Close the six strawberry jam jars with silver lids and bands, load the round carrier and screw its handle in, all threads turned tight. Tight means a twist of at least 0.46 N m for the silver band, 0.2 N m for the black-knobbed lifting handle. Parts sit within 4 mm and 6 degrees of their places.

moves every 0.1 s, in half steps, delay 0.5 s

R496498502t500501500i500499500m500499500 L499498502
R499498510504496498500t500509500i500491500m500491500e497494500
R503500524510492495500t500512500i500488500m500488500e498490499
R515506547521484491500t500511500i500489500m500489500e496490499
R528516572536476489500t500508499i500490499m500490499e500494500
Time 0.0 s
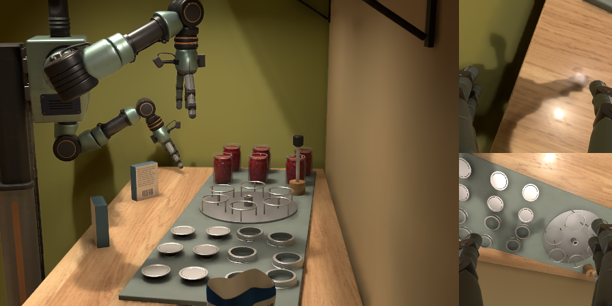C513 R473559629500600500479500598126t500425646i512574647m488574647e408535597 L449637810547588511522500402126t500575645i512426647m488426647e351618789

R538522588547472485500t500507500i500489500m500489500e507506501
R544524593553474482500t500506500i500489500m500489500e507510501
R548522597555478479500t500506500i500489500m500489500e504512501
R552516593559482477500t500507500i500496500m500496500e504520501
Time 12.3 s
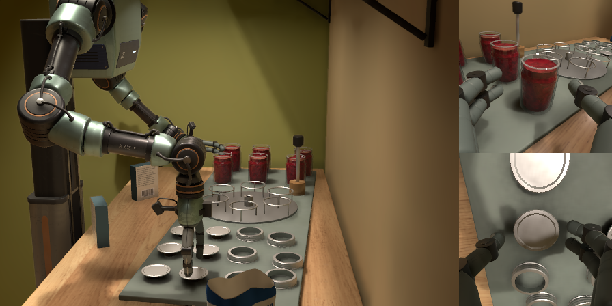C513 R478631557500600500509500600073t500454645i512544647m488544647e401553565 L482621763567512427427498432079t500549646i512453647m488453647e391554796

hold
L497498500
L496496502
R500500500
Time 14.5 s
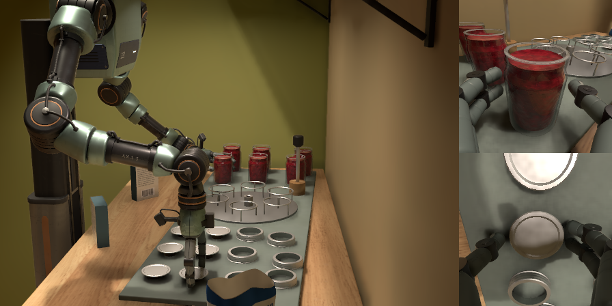C513 R479637557500600500509500600073t500454645i512544647m488544647e403558570 L492628751565512425425500434079t500549646i512453647m488453647e398566785

Rt500505500i500495500m500495500
Rt500505500
Rt500505500i500495500m500495500
Rt500505500i500495500m500495500
Rt500505500i500495500m500495500
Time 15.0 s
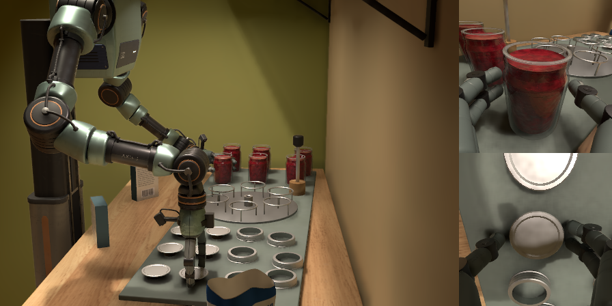C513 R479637557500600500509500600072t500455645i512544647m488544647e403558569 L492629750565512425425500434079t500549646i512453647m488453647e398566784

Rt500499500i500499500m500499500
Rt500503500i500498500m500498500
hold
Rt500505500
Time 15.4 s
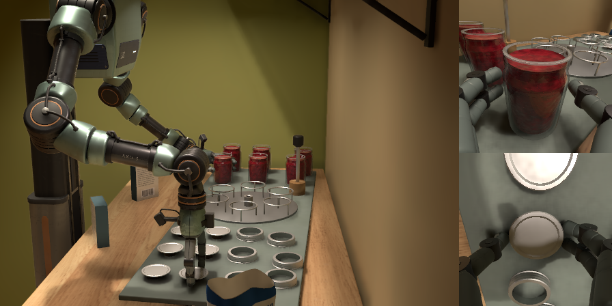C513 R479637557500600500509500600061t500460646i512538647m488538647e403558569 L492629750565512425425500434079t500549646i512453647m488453647e398566784

Rt500504499
Ri500497499m500497499
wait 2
L497498500t500494500i500505500m500505500
L496498502
Li500505500m500505500
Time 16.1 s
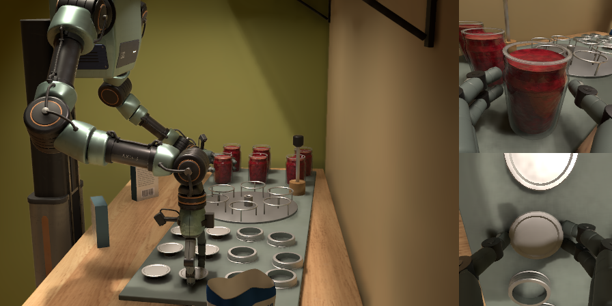C513 R479637557500600500509500600059t500461645i512538647m488538647e403558569 L492629750565512425425500434079t500549646i512453647m488453647e398566784

Lt500496500i500505500m500505500
Lt500496500i500505500m500505500
Lt500496500i500505500m500505500
Lt500494500
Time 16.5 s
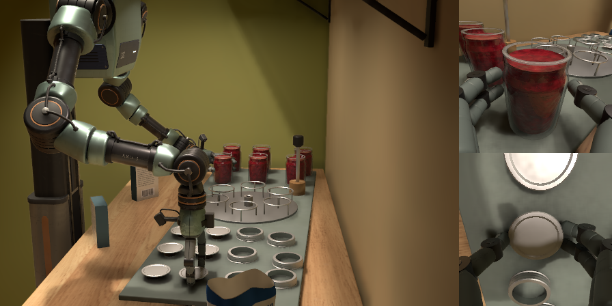C513 R479637557500600500509500600059t500461645i512537646m488537646e403558569 L492629750565512425425500434072t500545646i512456647m488456647e398566784

Lt500480496i500514498m500514498
Lt500467491i500524495m500524495
Lt500463489i500529494m500529494
Lt500463488i500531493m500531493
hold
R499496502 L499496502
R502484504500494500500 L500484500
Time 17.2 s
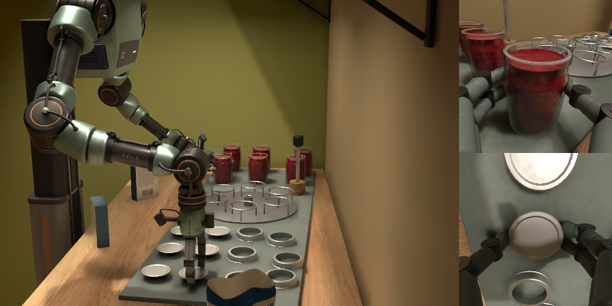C513 R479637557500600500509500600059t500461645i512537646m488537646e403558569 L492629750565512425425500434063t500540645i512460646m488460646e398566784

R508468509500484500500 L502468494
R529450528498474499500 L511450475500504500500
R549438547498466499500 L524438454500508500500
R566440562500464500500 L539446433498510499500
R572448567500466500500 L548462420498514499500
R579452574498466499500 L556472408498516499500
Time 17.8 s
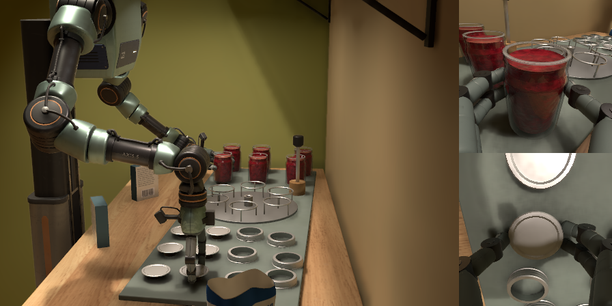C513 R480634558500600500504500600059t500461645i512537646m488537646e403557568 L493626750565512425424500434061t500539645i512461646m488461646e396565786

R575458572498468499500 L554482409500516500500
R572458575500468497500 L554486409500514500500
R569456576500468497500 L553488411500514500500
R571456580500466497500 L554490407500516500500
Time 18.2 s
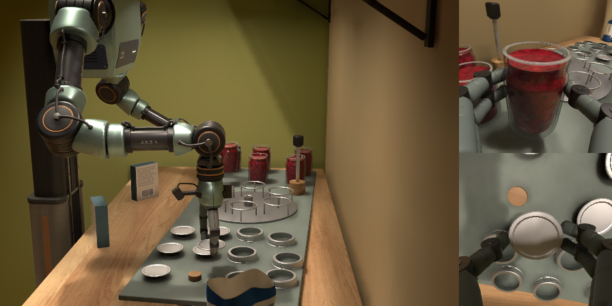C513 R493621571501600500478500597059t500461645i512537646m488537646e413564576 L500615736559512420420500441061t500539645i512461646m488461646e398567784

R571456580498468499500 L556492408501516498500
R568458580498468499500 L557494409501514498500
R567456582500468497500 L556492411500514500500
R563456583500468497500 L556492411500512500500
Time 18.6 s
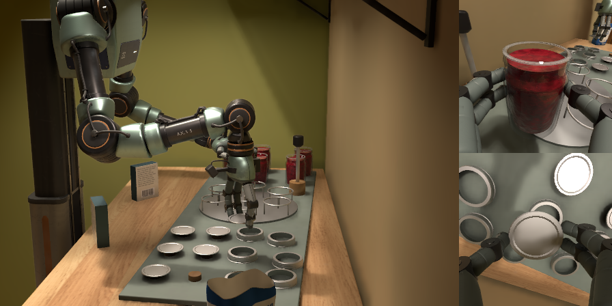C513 R510612586503600499455502589059t500461645i512537646m488537646e431571593 L512612716550511414414500450061t500539645i512461646m488461646e409576769

R560456586498468499500 L556492411500510500500
R558456589499466502500 L554490409500510500500
R556456588500466500500 L554490412502508501500
R554458591500466500500 L553490411
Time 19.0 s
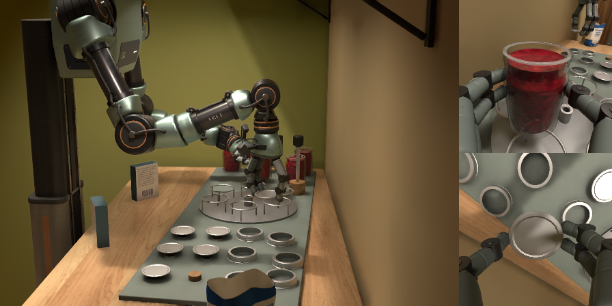C513 R526603604504600500434503575059t500461645i512537646m488537646e448570611 L525611695540511409409500460061t500539645i512461646m488461646e425580752

R549462593499464502500 L551490410503502500500
R544466590499464502500 L547488414
R537472582499464502500 L541488427
R529482570500466503500 L531492442
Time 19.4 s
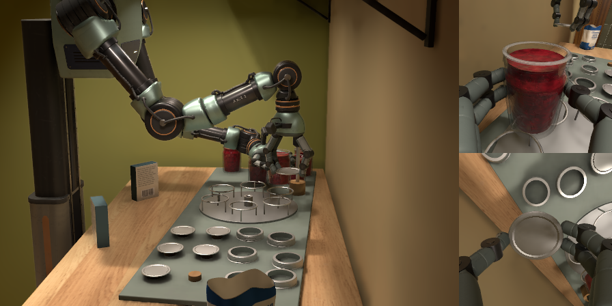C513 R539594623504600500417503556059t500461645i512537646m488537646e462562627 L538610675533511406406500467061t500539645i512461646m488461646e443577738

R519492551500470503500 L520492459500498500500
R511502530500478500500 L512494474
R504506514501484498500 L506494484
hold
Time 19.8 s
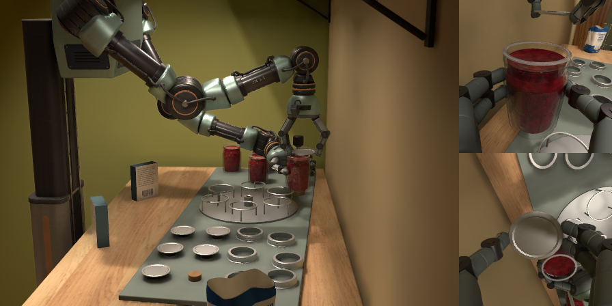C513 R549588640502600500406502535059t500461645i512537646m488537646e470553637 L547608659532512406405500468061t500539645i512461646m488461646e454571729

hold
R497498500500500500500 L497496500
hold
hold
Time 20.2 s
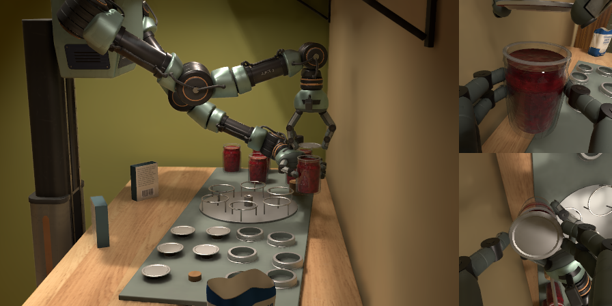C513 R553587650500600499401500515059t500461645i512537646m488537646e475545642 L552608650533512406406500467061t500539645i512461646m488461646e464564724

hold
hold
R494496500 L494494500
R493496499 L492494501
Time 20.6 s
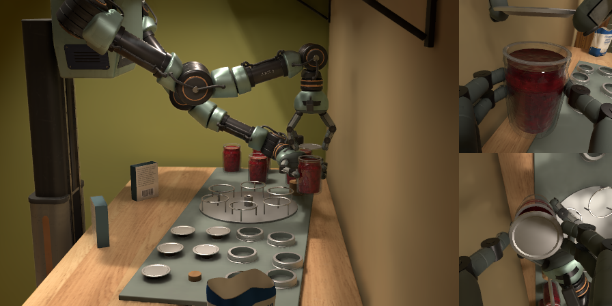C513 R554587650500600500401500513059t500461645i512537646m488537646e475544642 L553607650533512406406500467061t500539645i512461646m488461646e465563724

hold
hold
hold
R496504499
R497510497
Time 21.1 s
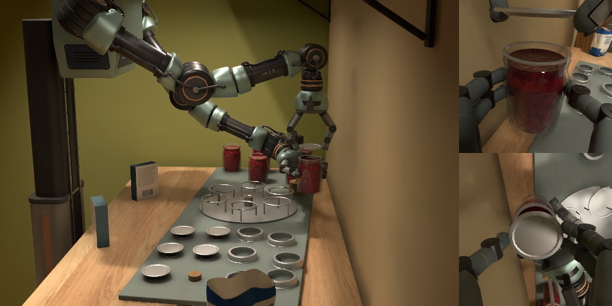C513 R553587650500600500401500513059t500461645i512537646m488537646e475545642 L553607650533512406406500467061t500539645i512461646m488461646e464564724

R497518497
R494522498
R494522498
R496520499
R497514500
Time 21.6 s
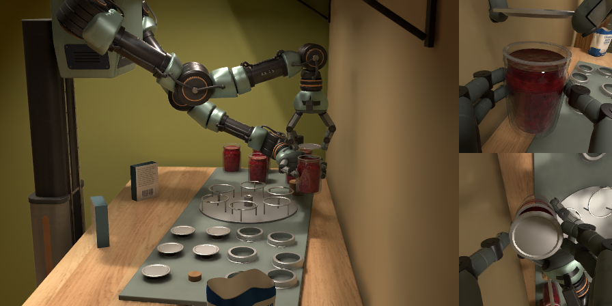C513 R553588650500600500401500513059t500461645i512537646m488537646e475545642 L552607650533512406406500467061t500539645i512461646m488461646e464564724

R497508500
R497502500
hold
hold
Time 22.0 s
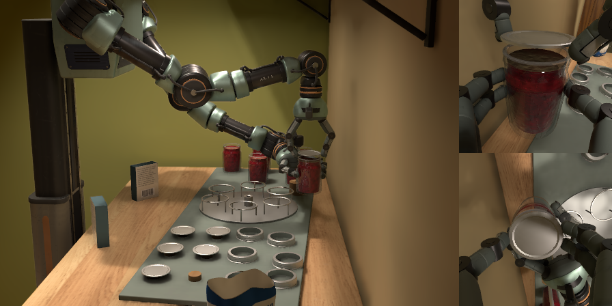C513 R553593649500600500401500513059t500461645i512537646m488537646e474546642 L552607650533512406406500467061t500539645i512461646m488461646e464564724

R497498500499496502500t500502500i500499500m500499500
R497498500499494502500t500499500i500500501m500499500
R497498500500492500500t500498500i500502500m500502500
R496496502t500497500i500503500m500503500
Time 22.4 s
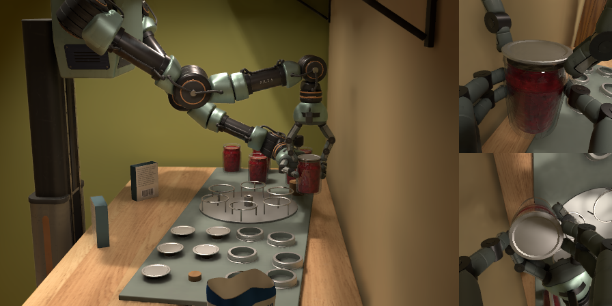C513 R553595649500600500401500513059t500461645i512537646m488537646e473547642 L552607650533512406406500467061t500539645i512461646m488461646e464564724

R497486500500502500500t500496500i500504500m500505500
R495476496498510499500t500493500i500508500m500508500
R490474484498514499500
R485482466500516500500
R481498436500518500500t500498500
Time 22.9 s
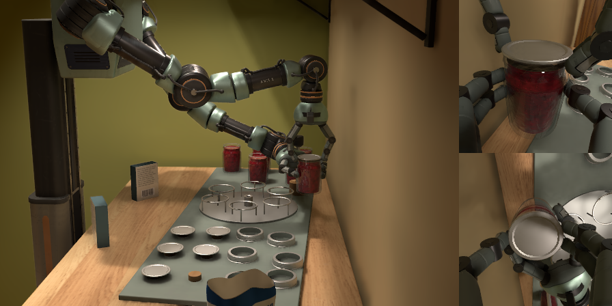C513 R553595650500600500400500509061t500460645i512538647m488538646e474546642 L552607650533512406406500467061t500539645i512461646m488461646e464564724

R474514414500518500500
R468526399502520501500
R468532390502520501500
R468534393500518500500
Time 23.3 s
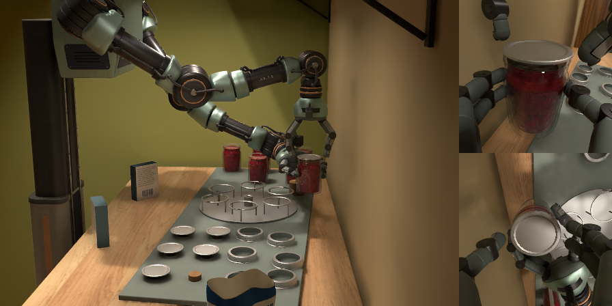C513 R553591648500600499401500515074t500454645i512545647m488545646e474547642 L552607650533512406406500467061t500539645i512461646m488461646e464564724

R468536393500518500500
R468538396500518500500
R468538396498518499500
R468540393497518500500
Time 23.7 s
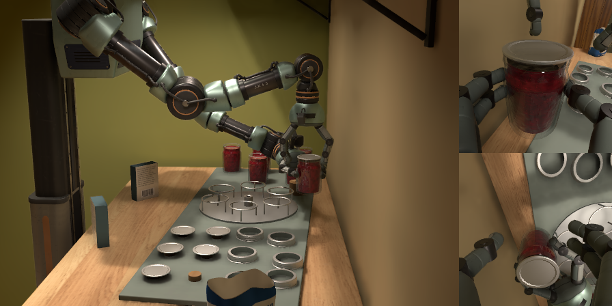C513 R547595628500600500405500530077t500452645i512546646m488546646e468555628 L552607650533512406406500467061t500539645i512461646m488461646e464564724

R468540396500516500500
R470542397500516500500
R468544396500518500500
R468544399500518500500
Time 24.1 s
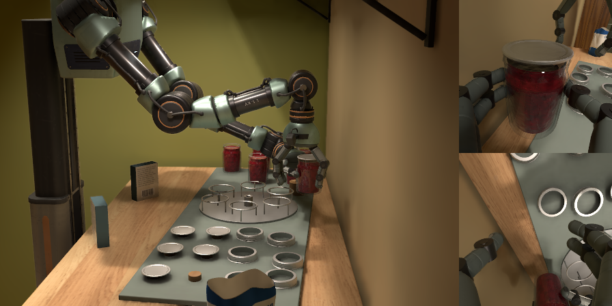C513 R541604604500600500410500543077t500452645i512546646m488546646e462560612 L552607650533512406406500467061t500539645i512461646m488461646e464564724

R470546400498518499500
R474546411498518499500
R478542428498516499500
R483538449498514499500
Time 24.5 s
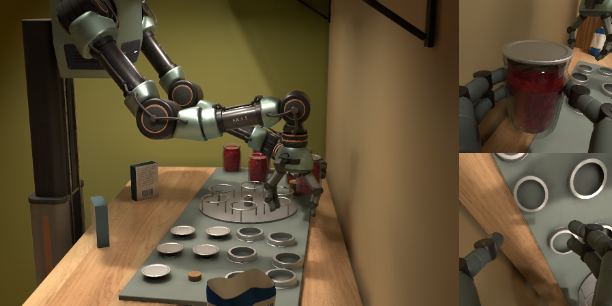C513 R534613581499600500416499554077t500452645i512546646m488546646e456560597 L552607650533512406406500467061t500539645i512461646m488461646e464564724

R486534467500512500500
R492524485500508500500
R495512496498504499500
R496504502
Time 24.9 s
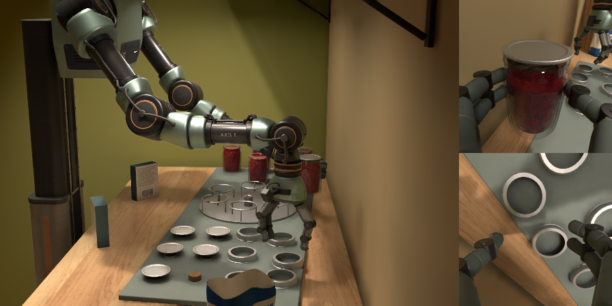C513 R529623562499600500423499564077t500452645i512546646m488546646e454557589 L552607650533512406406500467061t500539645i512461646m488461646e464564724

hold
R497496503
hold
hold
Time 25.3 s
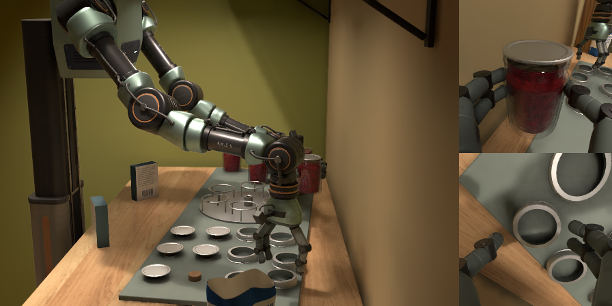C513 R527631553499600500430499571077t500452645i512546646m488546646e456554587 L552607650533512406406500467061t500539645i512461646m488461646e464564724

R496502505
R496510507
R496516507
R498518506
R497514503
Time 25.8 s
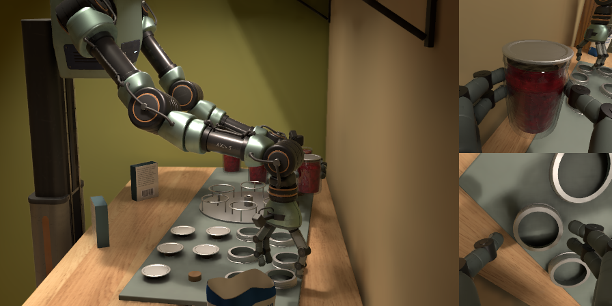C513 R527632553500600500430500571077t500452645i512546646m488546646e456554587 L552607650533512406406500467061t500539645i512461646m488461646e464564724

R496510502
hold
hold
hold
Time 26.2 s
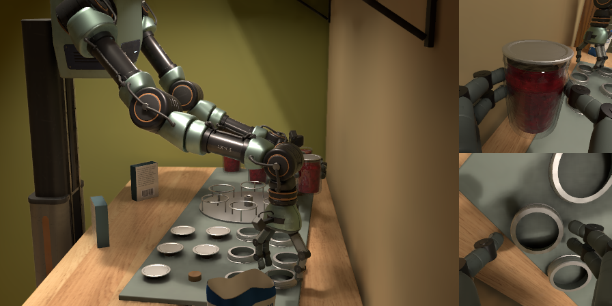C513 R527635554500600500430500571077t500452645i512546646m488546646e458553588 L552607650533512406406500467061t500539645i512461646m488461646e464564724

hold
L497496503
R496496505
hold
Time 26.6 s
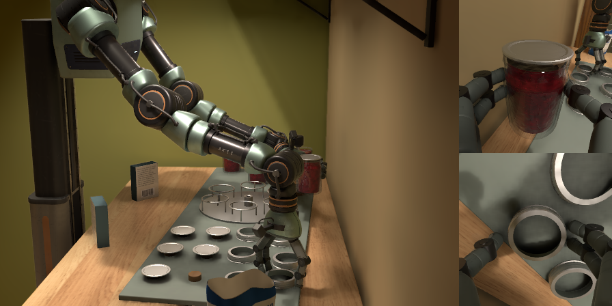C513 R527637554500600500430500571077t500452645i512546646m488546646e459552588 L552607650533512406406500467061t500539645i512461646m488461646e464564724

hold
R496494505
hold
Rt500505500i500496500m500495500
R496496502i500495500
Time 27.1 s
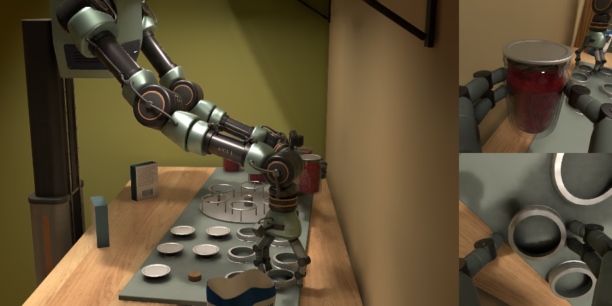C513 R527637554500600500430500571077t500452645i512546646m488546646e459552588 L552607650533512406406500467061t500539645i512461646m488461646e464564724

Rt500505500i500495500m500494500
R496496502t500505500i500495500m500495500
Rt500500501i500495500m500495500
Rt500504500i500497500m500497500
Rt500516498i500489499m500489499
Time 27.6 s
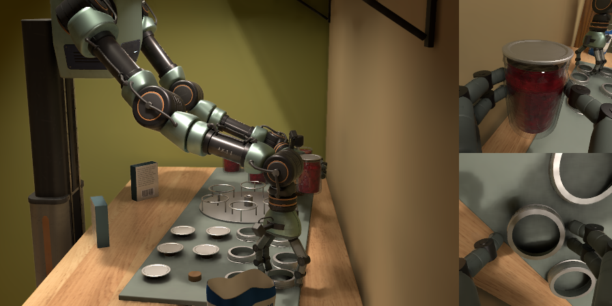C513 R526637554500600500430500571073t500454645i512545646m488545646e459553588 L552607650533512406406500467061t500539645i512461646m488461646e464564724

Rt500527494i500482497m500482497
Rt500529493i500479496m500479496
Rt500530493i500476496m500477496
Rt500529493m500476496
hold
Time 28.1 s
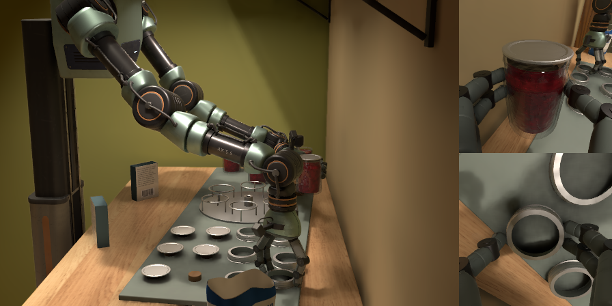C513 R526637554500600500430500571066t500457646i512541647m488540646e458553588 L552607650533512406406500467061t500539645i512461646m488461646e464564724

hold
R496486505
R498474509500496500500
R502456523500492500500
R507438541500488500500
R512430563500484500500
R519428582500482500500
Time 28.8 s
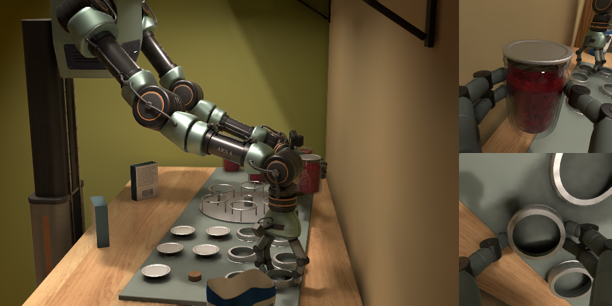C513 R526637554500600500430500571063t500460645i512541646m488540646e458553588 L552607650533512406406500467061t500539645i512461646m488461646e464564724

R524430595500482500500
R524434597500482500500
R524438600500484500500
R524442597502484501500
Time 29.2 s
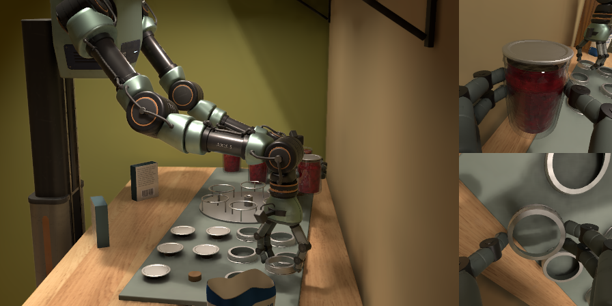C513 R528627560500600500425500566063t500460645i512541646m488540646e453558589 L552607650533512406406500467061t500539645i512461646m488461646e464564724

R526440602502484501500
R524444600500484500500
R524446600500484500500
R525446603500482500500
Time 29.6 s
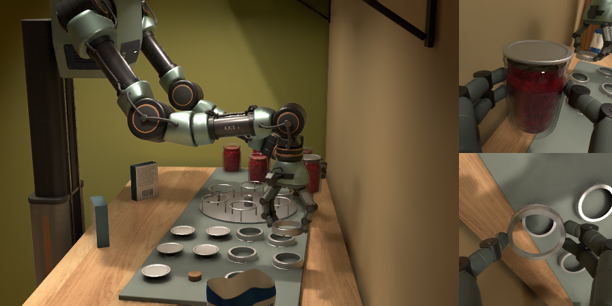C513 R533613580500600499417501555063t500460645i512541646m488540646e456561599 L552607650533512406406500467061t500539645i512461646m488461646e464564724

R525450603500482500500
R526452604500482500500
R528452606500484500500
R526456602500484500500
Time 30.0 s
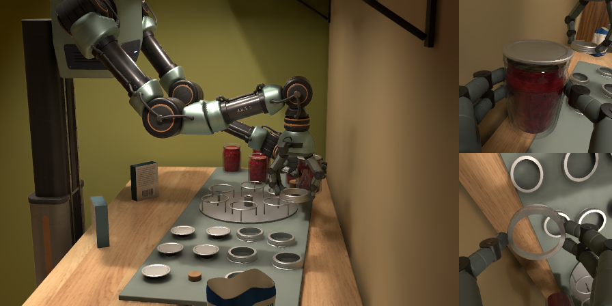C513 R539601602500600500411500545063t500460645i512541646m488540646e463560614 L552607650533512406406500467061t500539645i512461646m488461646e464564724

R524462597501482498500
R519472588501482498500
R515488571500484500500
R511500552500486500500
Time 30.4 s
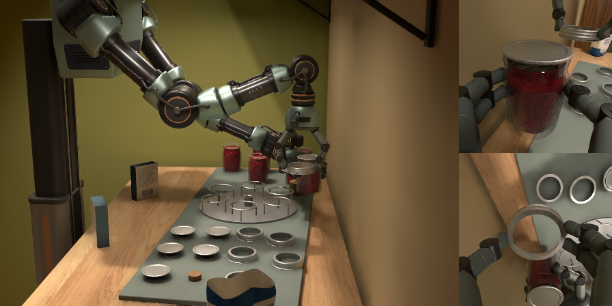C513 R546590624500600499405500532063t500460645i512541646m488540646e470554629 L552607650533512406406500467061t500539645i512461646m488461646e464564724

R506508529500490500500
R502512513501492498500
R497508503
hold
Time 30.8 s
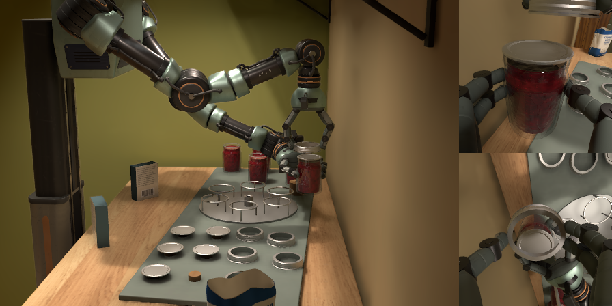C513 R551583644500600500402500520063t500460645i512541646m488540646e474546641 L552607650533512406406500467061t500539645i512461646m488461646e464564724

hold
hold
hold
hold
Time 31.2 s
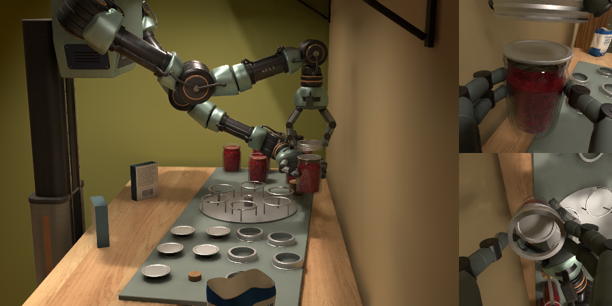C513 R553585650500600500401500512063t500460645i512541646m488540646e475544643 L552607650533512406406500467061t500539645i512461646m488461646e464564724

R497500497
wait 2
R497498500
hold
R497498500
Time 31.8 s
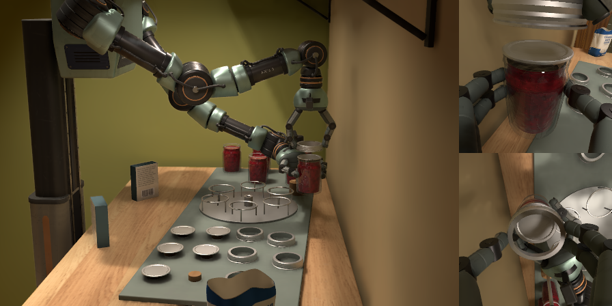C513 R553586650500600500401500512063t500460645i512541646m488540646e475545642 L552607650533512406406500467061t500539645i512461646m488461646e464564724

R497504500
R497512500497500500500
R496518502
R496520502
R497520500
R497518500
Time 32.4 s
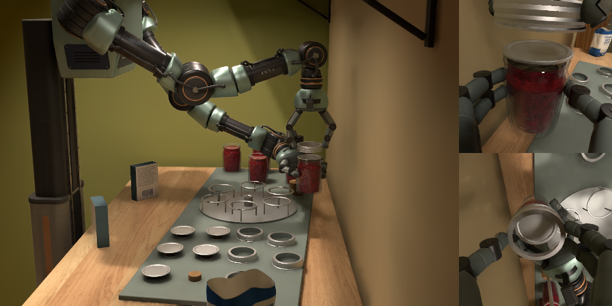C513 R553586650500600500401500512063t500460645i512541646m488540646e475545642 L552607650533512406406500467061t500539645i512461646m488461646e464564724

R497512500
R496506499
hold
hold
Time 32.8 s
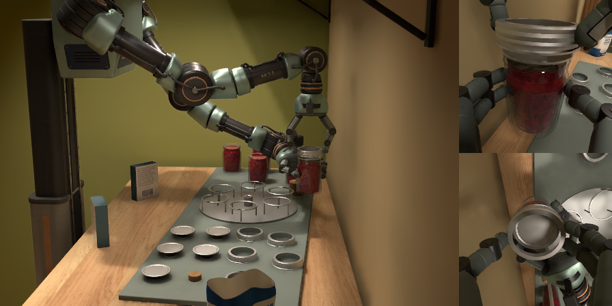C513 R553590650500600499401500512063t500460645i512541646m488540646e474545642 L552607650533512406406500467061t500539645i512461646m488461646e464564724

hold
R497500500500514500500
R497500500500538500500
R497500500500558497500
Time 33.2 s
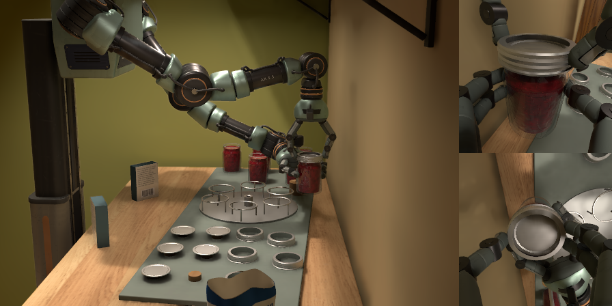C513 R553593650500600499401500512063t500460645i512541646m488540646e474546642 L552607650533512406406500467061t500539645i512461646m488461646e464564724

R496500499500570497500
R496500499500578500500
R496500499500580500500
R497500500500578497500
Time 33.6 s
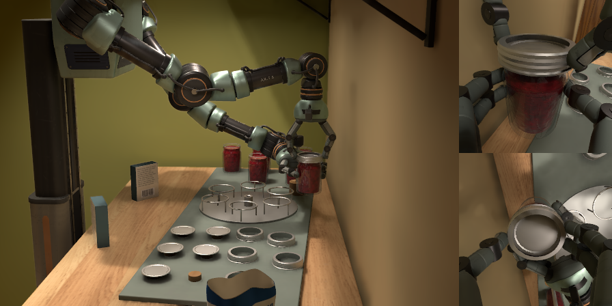C513 R553593650500600499403500525063t500460645i512541646m488540646e474545642 L552607650533512406406500467061t500539645i512461646m488461646e464564724

R497500500500578497500
R496500499500580500500
R496500499500578500500
R496498499501578498500
